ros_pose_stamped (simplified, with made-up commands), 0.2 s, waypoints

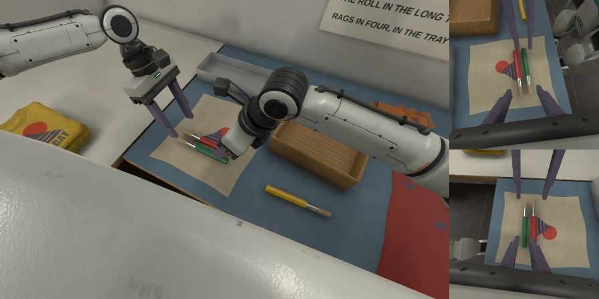R 389 135 65, 5 41 -91, 98 -20 -4, 28. L 421 274 71, -4 -34 -94, -99 10 0, 67. Base. Head 22 58. Camera 134 26 510, 49 20 -85, 37 -93 0
right_pose: {position: {x: 0.3888, y: 0.1354, z: 0.0652}, orientation: {x: -0.760, y: -0.615, z: -0.149, w: 0.146}}
right_gripper: {position: 0.0277}
left_pose: {position: {x: 0.4210, y: 0.2743, z: 0.0711}, orientation: {x: 0.659, y: -0.732, z: 0.115, w: 0.129}}
left_gripper: {position: 0.0665}
base: {forward: 0.0000, left: 0.0000, turn_left: 0.000}
head: {pan: 0.384, tilt: 1.013}

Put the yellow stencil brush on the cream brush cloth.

right_pose: {position: {x: 0.3868, y: 0.1245, z: 0.0683}, orientation: {x: -0.789, y: -0.581, z: -0.135, w: 0.146}}
right_gripper: {position: 0.0292}
left_pose: {position: {x: 0.4208, y: 0.2721, z: 0.0702}, orientation: {x: 0.659, y: -0.732, z: 0.115, w: 0.129}}
